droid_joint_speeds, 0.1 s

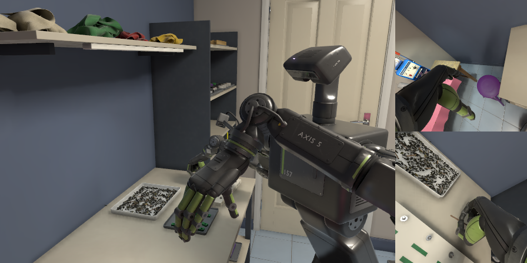R joints -39 28 82 90 57 -71 -21, 61 -718 56, 1 -1 -100, 70 -71 1, 0, tips 18 38 106, 20 53 108, 7 44 66, -10 42 58, -21 41 53. L joints 102 40 -73 109 72 -96 66, 488 133 362, 0 0 -100, -100 0 0, 96, tips 15 12 123, 21 -106 124, 4 -106 125, -13 -107 122, -28 -104 102. Torso joints 458. Base. Camera 748 575 662, -46 -85 -24, -88 48 -1

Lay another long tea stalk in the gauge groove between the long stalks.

[-0.28, -0.41, 0.37, 0.11, 0.37, -0.07, -0.42, 1.00, 0.000, 0.000, 0.000, 0.000, 0.000, 0.000, 0.000, 0.000, 0.000, 0.000, 0.000, 0.000, 0.000, 0.000, 0.000, 0.00, 0.00, 0.00, 0.00, 0.00, 0.00, 0.00, 0.00, 0.000, 0.000, 0.000, 0.000, 0.000, 0.000, 0.000, 0.000, 0.000, 0.000, 0.000, 0.000, 0.000, 0.000, 0.000, 0.000, 0.000, 0.000, 0.00]
